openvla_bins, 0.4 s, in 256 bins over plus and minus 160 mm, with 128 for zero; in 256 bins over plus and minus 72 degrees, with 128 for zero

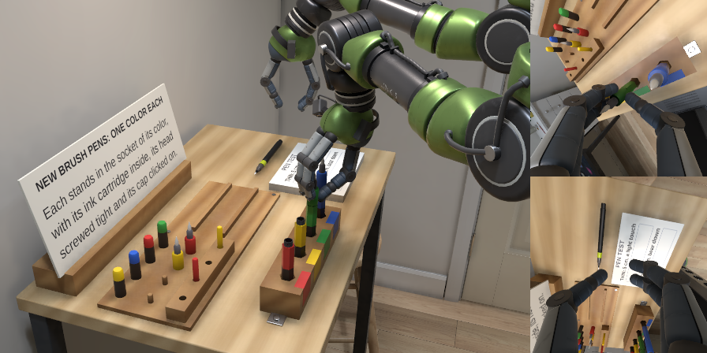R 51 -152 1231, -1 88 47, 100 5 -7, 30, tips 0 -24 145, 12 23 147, -12 23 146. L 78 20 955, -43 88 21, 77 24 60, 11, tips 0 17 145, 12 -9 148, -12 -13 147. Base. Camera 585, 1 -88 -47

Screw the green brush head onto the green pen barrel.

128 128 128 128 128 128 61 128 128 128 128 128 128 128 128 128 127 130 124 127 204 169 0 128 122 126 128 130 126 128 133 126 128 128 128
